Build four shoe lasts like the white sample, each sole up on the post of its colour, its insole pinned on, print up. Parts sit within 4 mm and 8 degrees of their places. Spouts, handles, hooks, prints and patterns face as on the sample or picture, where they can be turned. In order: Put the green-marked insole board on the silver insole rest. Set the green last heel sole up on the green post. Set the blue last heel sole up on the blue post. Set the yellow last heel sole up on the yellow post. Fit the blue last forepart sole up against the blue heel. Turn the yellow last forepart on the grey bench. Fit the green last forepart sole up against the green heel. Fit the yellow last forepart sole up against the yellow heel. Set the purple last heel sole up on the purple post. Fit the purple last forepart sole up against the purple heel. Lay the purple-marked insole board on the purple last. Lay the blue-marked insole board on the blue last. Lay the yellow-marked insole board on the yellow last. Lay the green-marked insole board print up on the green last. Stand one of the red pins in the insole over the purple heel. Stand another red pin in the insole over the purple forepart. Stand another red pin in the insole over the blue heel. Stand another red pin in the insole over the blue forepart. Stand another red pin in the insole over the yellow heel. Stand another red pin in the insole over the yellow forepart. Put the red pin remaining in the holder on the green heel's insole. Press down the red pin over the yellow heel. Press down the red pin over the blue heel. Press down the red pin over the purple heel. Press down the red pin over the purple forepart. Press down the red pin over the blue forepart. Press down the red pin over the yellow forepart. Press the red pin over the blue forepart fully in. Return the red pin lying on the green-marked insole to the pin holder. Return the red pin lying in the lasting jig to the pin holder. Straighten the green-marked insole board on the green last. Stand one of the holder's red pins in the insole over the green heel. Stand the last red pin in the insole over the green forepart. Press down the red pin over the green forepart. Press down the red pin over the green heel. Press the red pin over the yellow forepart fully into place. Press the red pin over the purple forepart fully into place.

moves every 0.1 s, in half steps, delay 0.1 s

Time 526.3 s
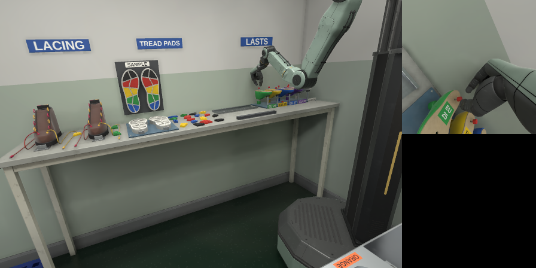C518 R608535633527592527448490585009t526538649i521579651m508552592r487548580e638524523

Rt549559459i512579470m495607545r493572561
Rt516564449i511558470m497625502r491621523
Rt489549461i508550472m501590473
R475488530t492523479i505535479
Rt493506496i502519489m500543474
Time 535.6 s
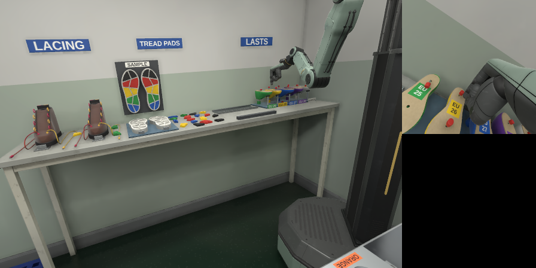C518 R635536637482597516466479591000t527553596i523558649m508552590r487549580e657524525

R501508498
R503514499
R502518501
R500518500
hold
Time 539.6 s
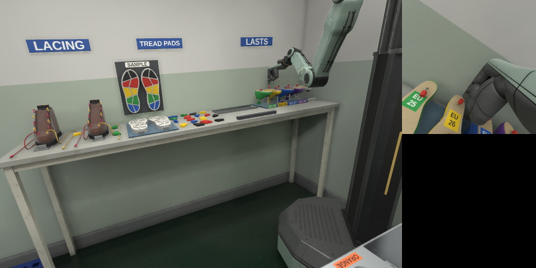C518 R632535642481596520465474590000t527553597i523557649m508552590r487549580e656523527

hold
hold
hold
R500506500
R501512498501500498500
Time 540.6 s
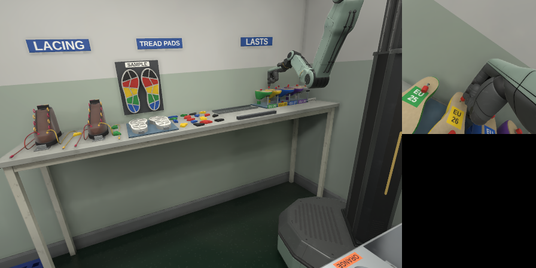C518 R632539642481596521465473590000t527553597i523557649m508552590r487549580e656524525

R497544496
R497546496i500501500
R498550495i500502501
R500550496
R499550497i499503501
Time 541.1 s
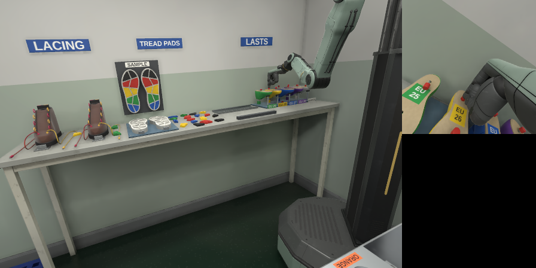C518 R632542642480595523465471589000t527552597i523556648m508552590r487549580e656525523

hold
hold
hold
R499538497
R498522499
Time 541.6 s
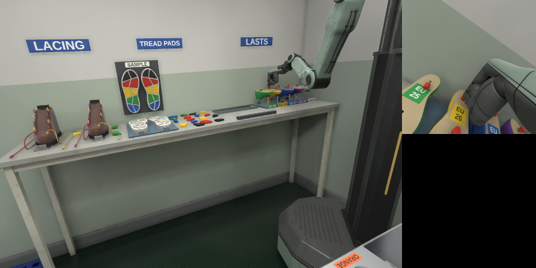C518 R632542642480595524465471589000t527553597i523558649m508552590r487549580e656525523

R499496502
R502472501
R517464507498502499500i499500500
R536472512500506500500i500499500
R560484523500512500500
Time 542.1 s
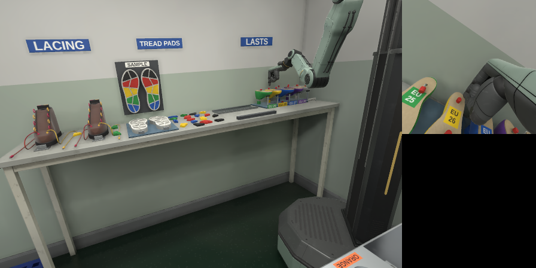C518 R633537642481596521465474590000t527553596i523559649m508552590r487549580e656524525

R576492531500514500500i500499500
R576494531500514500500
R562496523500512500500
R536504512500508500500
R515510506
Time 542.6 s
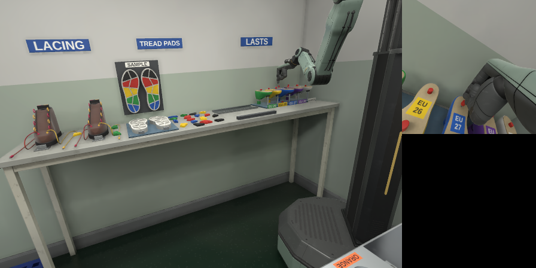C518 R652535649483596523477474594000t527553596i523557649m508552590r487549580e662521530

hold
hold
hold
hold
R500506500
R502512501
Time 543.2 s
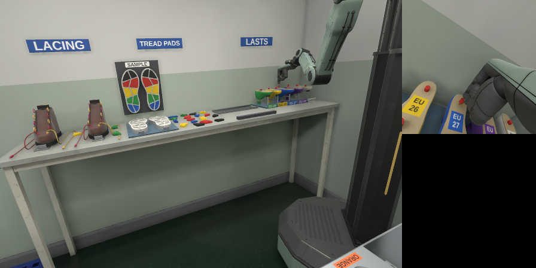C518 R653536650484596523477474594000t527553596i523557649m508552590r487549580e662521530

R502516501
R501518498
R501522498
R501528498
R499538497
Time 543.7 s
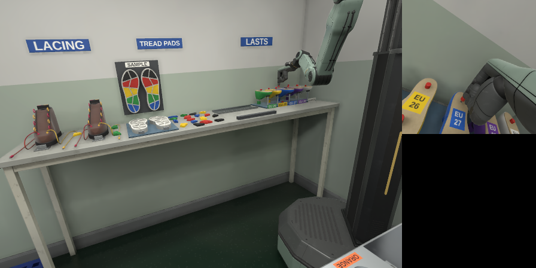C518 R654539650483596524477473594000t527553596i523558649m508552590r487549580e662521529

R500544496
R500548496
R499550497496500498500
R499552497
hold
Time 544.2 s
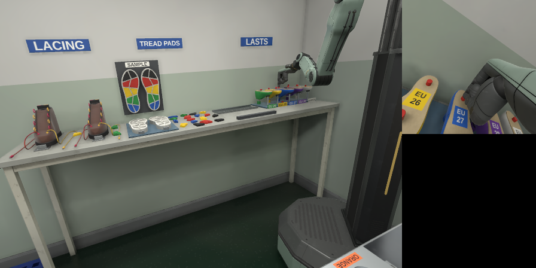C518 R654542650483595526478471593000t527553597i523557649m508552590r487549580e662522528

hold
R499538497
R500522496
R501496498
R504472500
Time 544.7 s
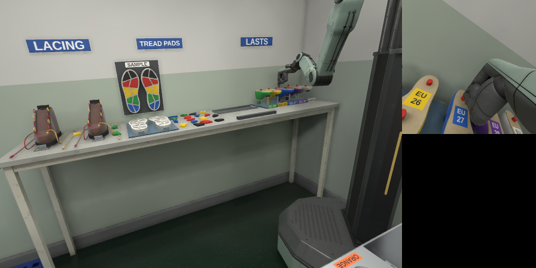C518 R654542650483595525478472593000t527553597i523558649m508552590r487549580e662522528

R517464507498504499500
R536472512500508500500
R562486523500510500500
R578492532500514500500
R576494531500514500500
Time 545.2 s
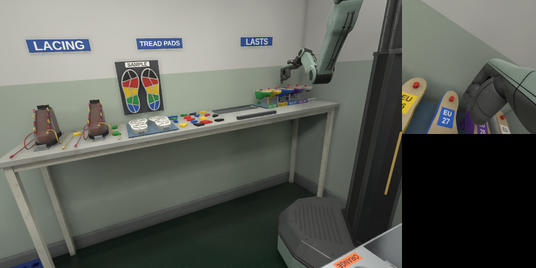C518 R662535653485596524482473595000t527552597i523557649m508552590r487549580e665519532

R561494525500512500500
R537500515501508498500
R516510504
R504510500
hold
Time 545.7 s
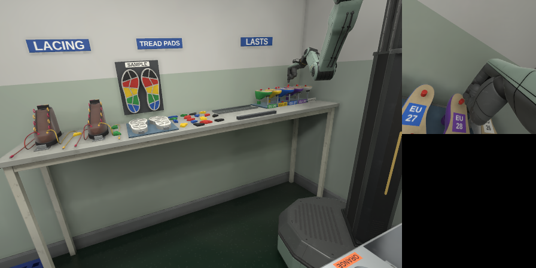C518 R676536658487596525491474596000t527552597i523557649m508552590r487549580e670516537

hold
hold
R500506500
R500512500
R500516500
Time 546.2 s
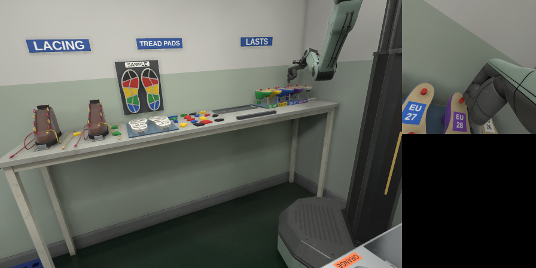C518 R676536658487596525491473596000t527552597i523557649m508552590r487549580e670516536

R500518500
R501522498
R501528498
R499538497
R496544498
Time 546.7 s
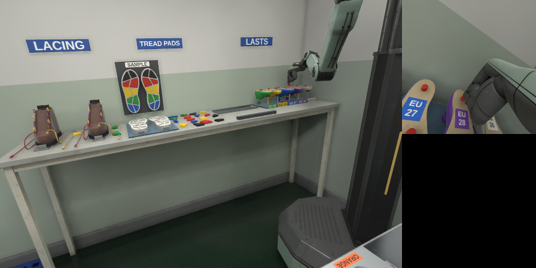C518 R676540659487596526491472596000t527553597i523557649m508552590r487549580e670516535

R496550498
R497552496496500500500
R497552496
hold
Ri500502501
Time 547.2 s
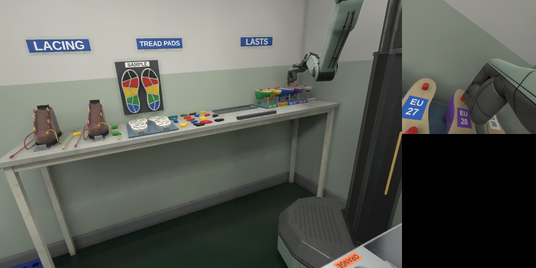C518 R676542659487595528491471595000t527552597i523556649m508552590r487549580e670517535

hold
R499548497
R499538497
R499524497
R498498499
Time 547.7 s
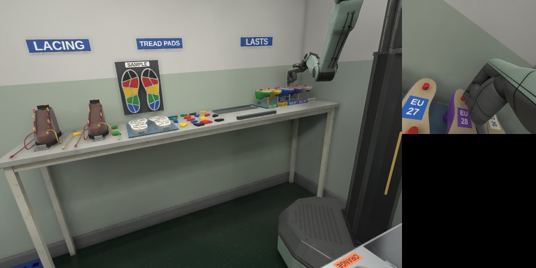C518 R676542659487595527491471595000t527553596i523558649m508552590r487549580e670517535

R500472496i499500500
R507464486500498500500
R515470467500494500500i500499500
R523484442500488500500
R532488431500484500500
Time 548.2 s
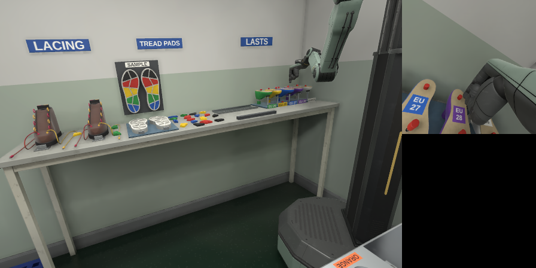C518 R678535653487596525488473596000t527553596i523558649m508552590r487549580e671517534

R531492433497486501500
R527494444497488501500
R517504464500492500500
R507510483500496500500
R500510496
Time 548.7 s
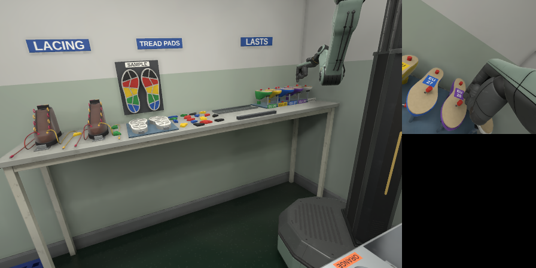C518 R685535639484596524478473594000t527553596i523558649m508552590r487549580e674522525

hold
hold
hold
R501506498
R501512498
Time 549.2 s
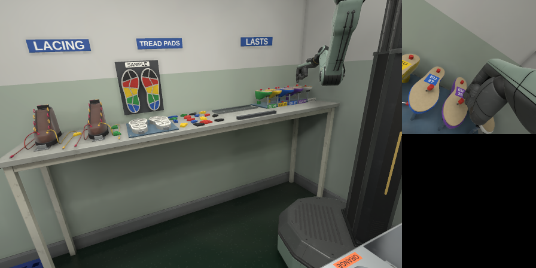C518 R685535639484596524478473594000t527553596i523558649m508552590r487549580e674522525

R499516497
R499518497
R499522497
R499530497i500499500
R497540496
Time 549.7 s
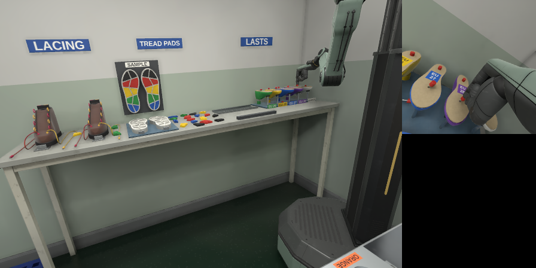C518 R685539638484596525478472593000t527553596i523558649m508552590r487549580e674523523

R498550495
R497552496
R497550496
R497550496
hold
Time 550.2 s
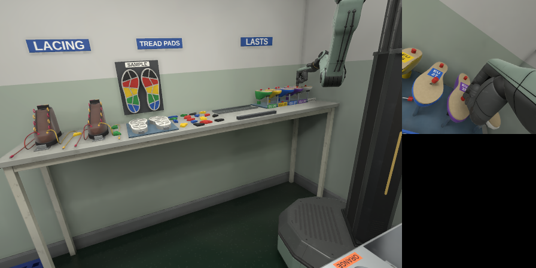C518 R684542638484595526478470593000t527553597i523557649m508552590r487549580e673524522

R498550499
hold
R499548497
R499538497
R499522497
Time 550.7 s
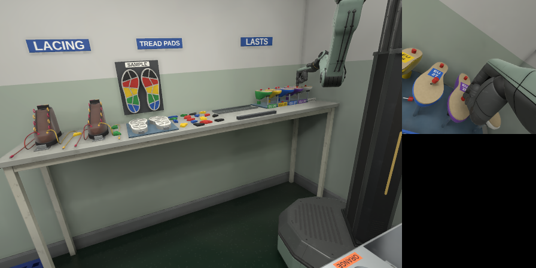C518 R684542638484595526478471593000t527553597i523558649m508552590r487549580e673524522

R498496499
R496472498
R485464494498496499500
R470470489500492500500
R446484483500488500500
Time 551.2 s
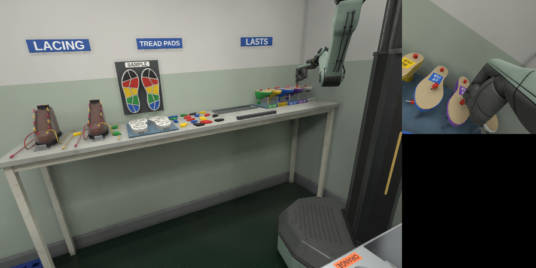C518 R682537637484596523476473593000t527553597i523557649m508552590r487549580e673523523

R427492480500486500500
R429496481500486500500
R441496483499488502500
R464504488499492502500
R484510496
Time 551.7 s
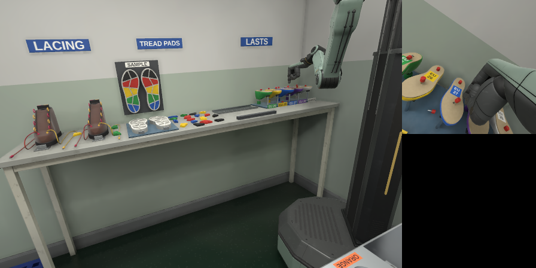C518 R665535632481596521466473590000t527553597i523557649m508552590r487549580e668525521

R496508500
hold
hold
R500506500
R500512500
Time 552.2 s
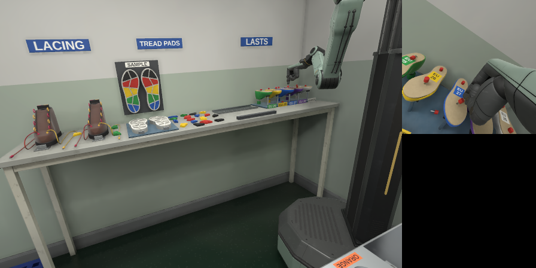C518 R664536632481596521465473590000t527553597i523557649m508552590r487549580e667526520

R501516498
R501518498
R499522497
R499528497498500499500i500501500
R500538496
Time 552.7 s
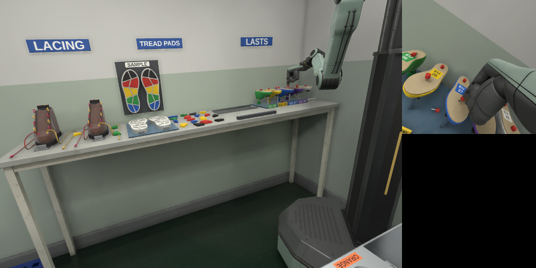C518 R664539632480596522465473590000t527553597i523557649m508552590r487549580e667526518

R499548497
R496548498i500503501
R496554495i499503501
R493556496i499503501
Ri499504501
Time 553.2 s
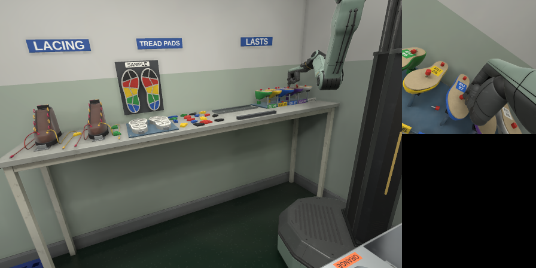C518 R665541631480595524465471589000t527552597i523556649m508552590r487549580e667527517

Ri499503501
Ri499504501
hold
hold
Ri499505502
